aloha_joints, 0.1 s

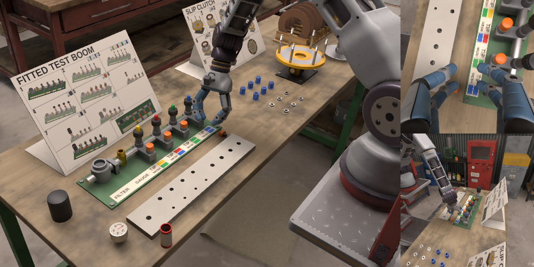R joints 17 50 102 30 45 -54, 745 -64 883, -10 41 -91, 98 21 -1, 33, tips 18 -25 147, 18 25 146, -18 25 147, -18 -25 147. Torso joints 504. Base. Camera 162 734 1576, 48 -63 -61, -78 -63 3
[0.299, 0.879, 1.773, 0.530, 0.794, -0.945, 0.27, 0.018, -0.025, 0.147, 0.018, 0.025, 0.146, -0.018, 0.025, 0.147, -0.018, -0.025, 0.147, 0.504, 0.000, 0.000, 0.000]

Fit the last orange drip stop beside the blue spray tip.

[0.308, 0.944, 1.658, 0.423, 0.968, -1.119, 0.27, 0.018, -0.025, 0.147, 0.018, 0.025, 0.147, -0.018, 0.024, 0.147, -0.018, -0.025, 0.147, 0.504, 0.000, 0.000, 0.000]
